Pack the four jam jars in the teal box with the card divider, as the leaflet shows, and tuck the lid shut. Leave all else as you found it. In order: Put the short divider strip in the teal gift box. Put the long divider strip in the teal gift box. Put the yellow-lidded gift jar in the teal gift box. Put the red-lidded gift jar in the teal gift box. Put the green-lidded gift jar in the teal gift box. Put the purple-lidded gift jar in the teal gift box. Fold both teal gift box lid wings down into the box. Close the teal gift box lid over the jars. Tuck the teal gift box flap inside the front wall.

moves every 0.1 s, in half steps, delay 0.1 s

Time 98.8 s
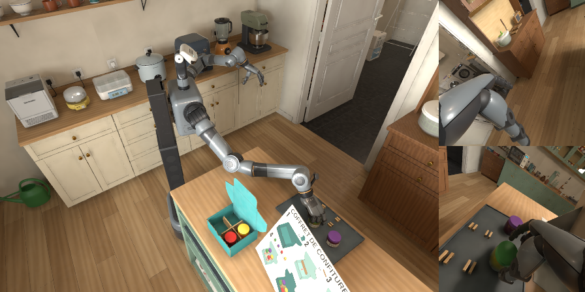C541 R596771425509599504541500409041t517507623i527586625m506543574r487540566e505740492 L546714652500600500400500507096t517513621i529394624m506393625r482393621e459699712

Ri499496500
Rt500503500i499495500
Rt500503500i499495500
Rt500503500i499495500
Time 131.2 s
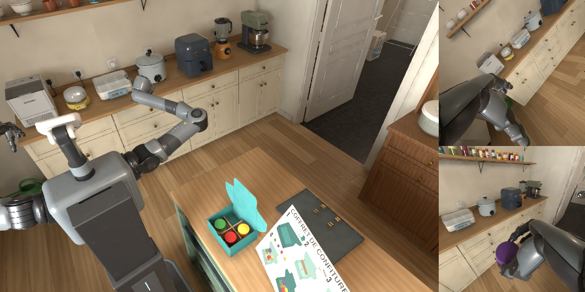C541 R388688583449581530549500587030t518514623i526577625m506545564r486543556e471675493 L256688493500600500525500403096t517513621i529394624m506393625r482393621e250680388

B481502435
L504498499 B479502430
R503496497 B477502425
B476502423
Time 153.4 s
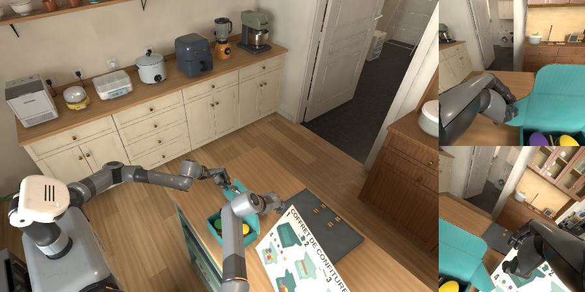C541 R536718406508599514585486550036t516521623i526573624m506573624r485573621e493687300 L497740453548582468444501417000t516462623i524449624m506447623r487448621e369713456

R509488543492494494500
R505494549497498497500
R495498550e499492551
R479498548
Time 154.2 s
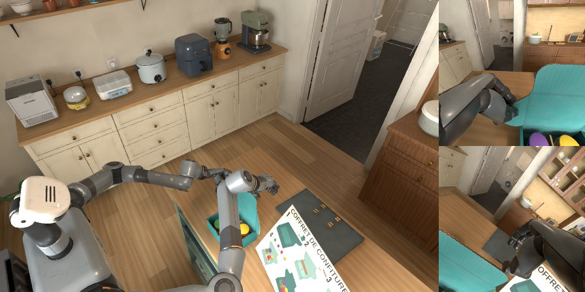C541 R531716423512599509582485555035t516521623i526573624m506573624r485573621e492686315 L497740453548581468444501417000t516462623i524449625m506447623r487448621e369714456

R462502478509500487500t501499500
R463506474513500481500t501497501
R463512474516500478500
R463520476518500476500t501496501 Li499510496
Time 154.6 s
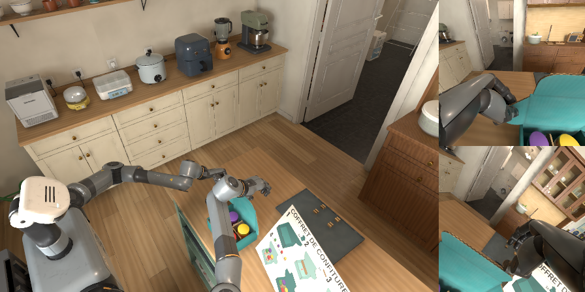C541 R523716419525595517579470553034t516523623i526573624m506573624r485573621e493690306 L496740453548582468443501418000t516463623i524450624m506447623r487447622e369714456

R466528477519500473500t501495501
R471536480520500471500
R476544482520500471500t501496500e491538469
R481548487520500471500t501495500
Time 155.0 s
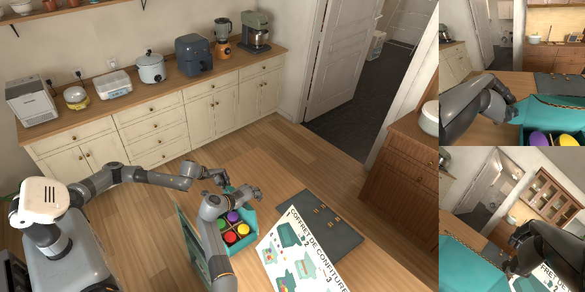C541 R517720415543585530571447547035t517522624i526573624m506573624r485573621e491697299 L497740453548581468443501418000t516463623i524450624m506447623r487447622e369713456

R486548490520500469500
R492550496520500469500
R498544501519498473500t500494501
R501530502512498484500t500494501
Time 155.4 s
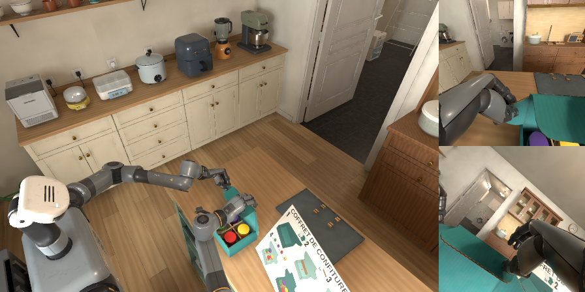C541 R515728414561568541557427538035t517522623i526573624m506573624r485573621e489707297 L497740453548581468444501417000t516463623i524449625m506447623r487447622e369713456

R502512499503500495500
R506486494491500511500t500494500
R514466485483500526500t500491500i500503500m500503500r500503500e512456484
R528454477478500532500t499486499i501509500m500509500r499509500e514438477
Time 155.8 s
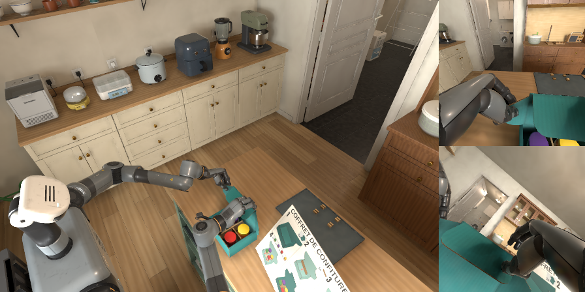C541 R516728413559570541558428539039t518518624i526573624m506573624r485573621e490703295 L497740453548581468444501417000t516462623i524449625m506447623r487448621e369713456

R540454475478500530500t499486499i501509500m500509500r499509500
R544466480479492527500t499489499
R542482487482484522500t499494500
R536494495484476517500t499503501i500501500 Lt505476489r501509495
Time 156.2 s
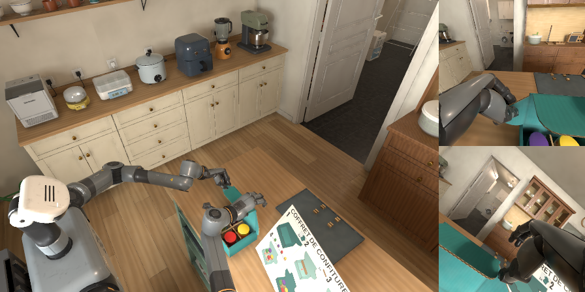C541 R523721408541586530569449551063t517503623i527582624m506583624r484582621e491691290 L497740453548581468444501417000t516462623i524449625m506447623r487448621e369713456

R532502501486470515500t500507501
R530506503488468514500t500507500
R528510504488468514500
R528512504488468514500t500502500
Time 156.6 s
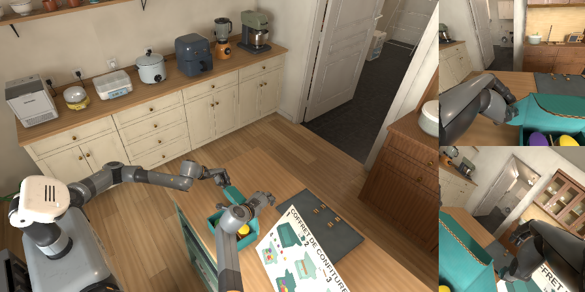C541 R530722408524593528560463571057t517509624i527583624m506583624r484583621e491685288 L497740453548581468444501417000t517462623i524449625m506447623r487448621e369713456

R529510506488468514500
R526512504488468514500
R523516506487466512500
R515524508487466512500
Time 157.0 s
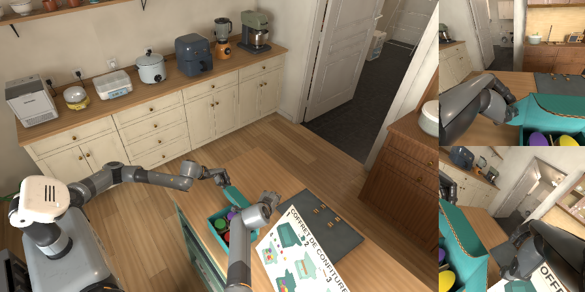C541 R536725409507597523544476587056t517510624i527583624m506583624r484583621e492678294 L497740453548581468444501417000t517462623i524449625m506447623r487448621e369713456

R509530510488468514500
R503536510490470514500
R498540507491472511500
R494548502494482506500e501520531
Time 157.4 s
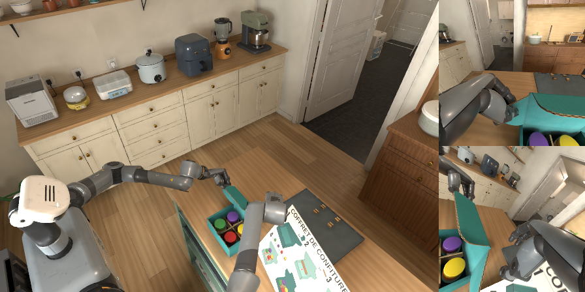C541 R537732411493599516524486596056t517510624i527583624m506583624r484583621e493681304 L497740453548581468444501417000t517462623i524449625m506448623r487448621e369713456

R493550498e500512506
R494532495e500508500
R497510497e501504496
Le500496500
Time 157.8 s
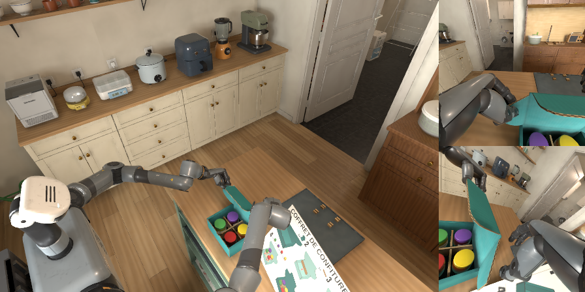C541 R536740411491599514519488597056t517510624i527583624m506583624r484583621e493683305 L497740453548581468444501417000t517462623i524449625m506448623r487448621e369714456

Re499500498
hold
hold
R500498500
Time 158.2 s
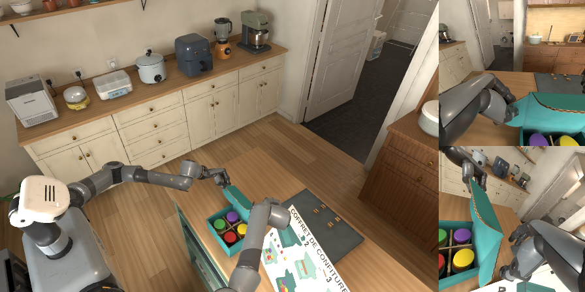C541 R536740411491599513519489597056t517510624i527583624m506583624r484583621e493683305 L497740453548581468444501417000t517462623i524448625m506448623r487449620e369713456

Lt504477491i499512495r500507496
R500500500
R502500499
hold
hold
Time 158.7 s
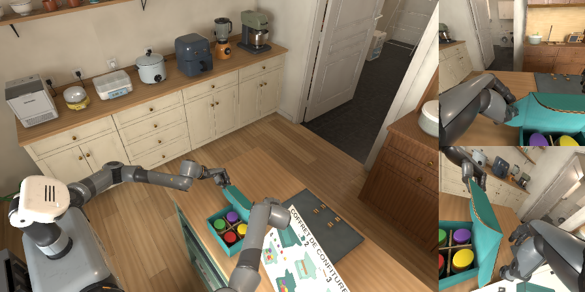C541 R536740411491599513519489597056t517510624i527583624m506583624r484583621e493683305 L497740453548581468444501417000t517462623i524448625m506448623r487449620e369713456

R500500500
hold
R495500497 L500500494501492502500
R483498493 L496500489501476502500
R475498487500502500500 L493500483499466503500
R474496485 L492500481500464500500
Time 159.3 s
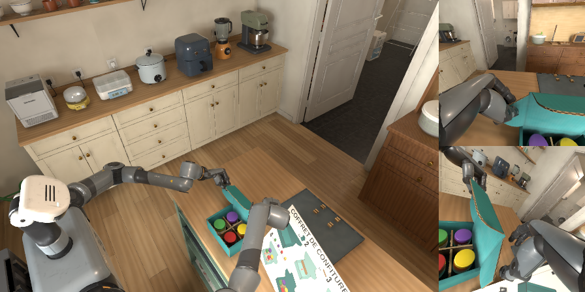C541 R534740411491599513519489597056t517510624i527583624m506583624r484583621e493682302 L496740453551582473453500412000t517462623i524448625m506448623r487449620e370716455

R476498491 L494500481500462500500
R477500499 L497500482500460500500
R476502503 L498498482501460502500e540510479
R478500503 L500498481501460502500e543506478
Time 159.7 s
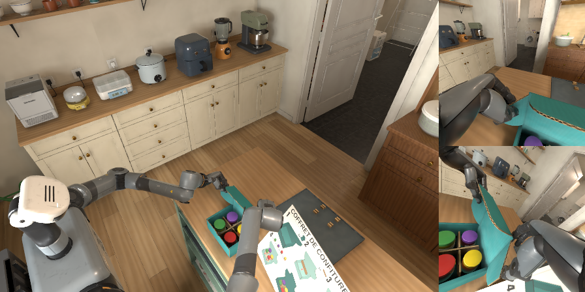C541 R529740409491599513520489597056t516510624i527583624m506583624r484583621e493681299 L495740450557581488480500402000t517462623i524448625m506448623r487449620e376720450

R478500503t501500500 L498500480500472500500t502488496i500506498m500502499r500503498
R478498505502500499500 L495502476499492496500t500501500i500501500m500501500r500500501
R479498507t502500500 L490504476500506494500i500499500m500499500r500499500
R478498509501500497500 L490506474500512494500t500502500i500500499m500498500r500498500
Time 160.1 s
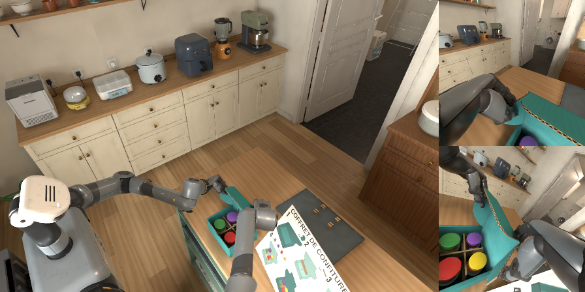C541 R524740410491599514520488597058t515508623i527583624m506583624r484583621e493680298 L494740446559580497494500400000t517463623i524446626m506447624r487449621e378722448

R480498508501500497500t503503500 L492508473498512492500t500502500i500500499m500498500r500497500
R486498509503500497500t503505500 L492506475498508492500t500503500i500501499m500497500r500496500
R490498507t503505500 L493506477498506492500t500508500i501492498m500491500r499491500
R490498507501500497500t503506500 L495506478499506490500t500513500i502484498m500486501r499489500
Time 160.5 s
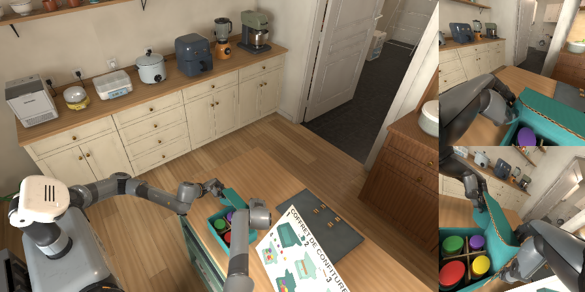C541 R520740412493599515519487597059t516507623i527583624m506583624r484583621e493680297 L492741442563577492488500401008t517466623i525439626m506444623r487445620e374724448

R489498505501500497500t503507500 L493506479499506490500t500509500i501488497r499490500
R489500504503500497500 L493506483498506492500t500505500i501494497r499491501
R485502500t503506500 L491506486498504494500i500500498m500497500
R487502500503500497500t502506500 L493504485498504492500i500503499
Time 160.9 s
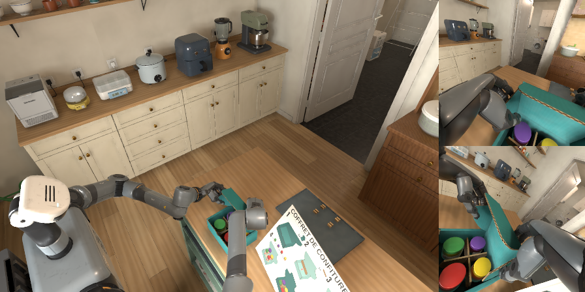C541 R518740412495599516519485597057t517509623i527583624m506583624r484583621e493680296 L491742438568573489484500401033t517476623i526423623m506430625r486432621e370726448

R490500501 L494504487498504494500i500505500r500499500
R494498500t501506500 Li499507500
R496498501 Li499509500m500501500
Li499511500
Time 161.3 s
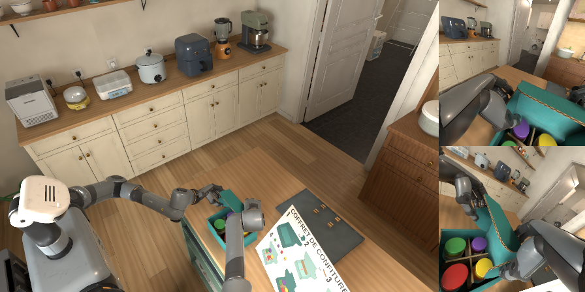C541 R517741412496598517519484597056t518510623i527583624m506583624r484583621e493680295 L490743436570571487483500402034t517477623i526423623m506429624r485430621e369727448

Li499511500
Rt500506500 Li499511500
Ri500500501 Li499511499
Li499510499
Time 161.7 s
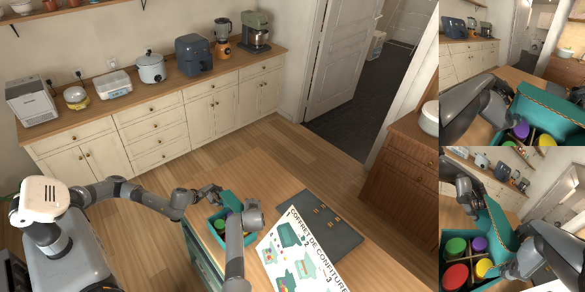C541 R517741412496598517519484597056t517511624i527583624m506583624r484583621e493680295 L490743436570571487483500402031t517477623i526428625m506430624r485430621e368727448

Rt500505500 Li499509499
hold
Rt500504500
hold
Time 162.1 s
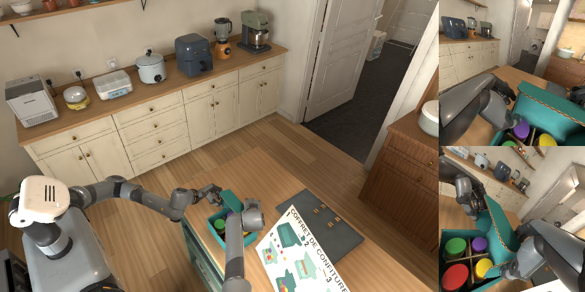C541 R517740412496598517519484597055t517512624i527583625m506583624r484583621e493680295 L490743436570571487483500402029t517477623i525432625m506430624r485430621e368727448

Ri500499499
R496500499501500497500t501503500 L498502494501502497500i500505498e495496504
R485508492504502492500 L488512489502502493500i500504498
R474512485507502489500 L480520483503502491500
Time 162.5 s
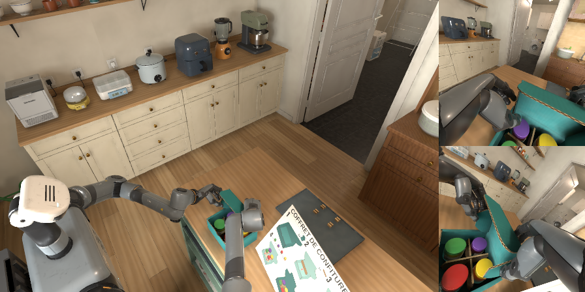C541 R516741412497598518519483597055t517511624i527583625m506583624r484583621e492681294 L489743436571570488482501402028t517477623i525433624m506430624r485430621e367727448

R469516480509500489500i500499500 L475522480503504489500i500502499
R467520481509500487500 L473526481504502486500i500501499
R464530478510500484500 L471538480505502482500i500501500
R461538474513500481500t502502500 L468548478506502479500e451524484
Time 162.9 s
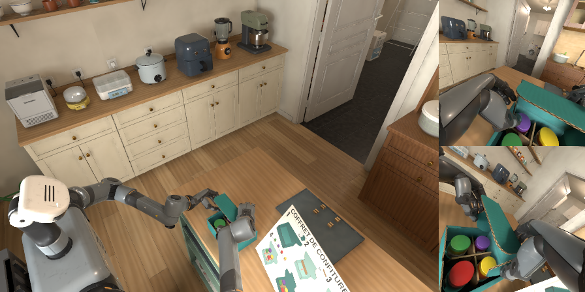C541 R510744408507597524518475595055t516512624i527584624m506583624r484583621e491687285 L484749432577563489481505402029t517477623i525432624m506430624r485430621e358732446

R465540475511500482500i500498500 L471548482506502479500i500501500e457522484
R475532480505500490500t502498500i500501500m500504500r500504500 L477540486505500484500i500501500e466518485
R486518483493502504500t502492500i501506500m500508500r499508500 L477524494504500492500i500501500
R495502485480506517500t502491500i501507501 L472508498
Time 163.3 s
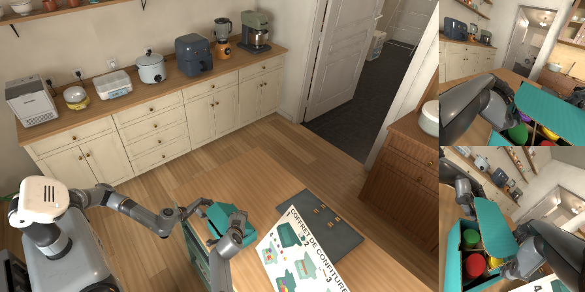C541 R504751403516594529516468594059t517510624i527586624m506585625r484585621e488695279 L478757429584553491482512402030t517477623i526431624m506430624r485430621e351736443

R498494486474506523500t502492500i500505501 L461500495
R496492487474508523500t499497500e515436529 L449498497
R495492491474510523500t499495500i500505500m500506500r499506500e512452532 L447496518i500499500
R494492495471510522500t499496500e510466539 L456492541e437484501
